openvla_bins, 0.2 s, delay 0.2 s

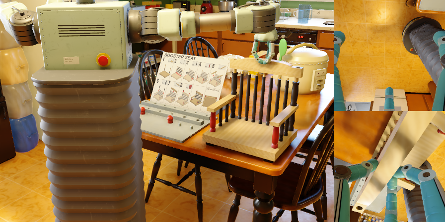R 412 -211 1533, 3 93 37, -60 31 -74, 18, tips 0 -28 146, 7 9 142, -6 9 142. L -512 -392 1714, 2 93 36, 100 -1 -2, 142, tips 0 82 147, 71 -41 147, -71 -41 147. Base. Camera 712, -2 -93 -36

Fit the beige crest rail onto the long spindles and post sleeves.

128 132 130 128 128 128 6 128 128 128 128 128 128 128 128 128 128 128 128 128 128 128 255 128 128 128 128 128 128 128 128 128 128 128 128
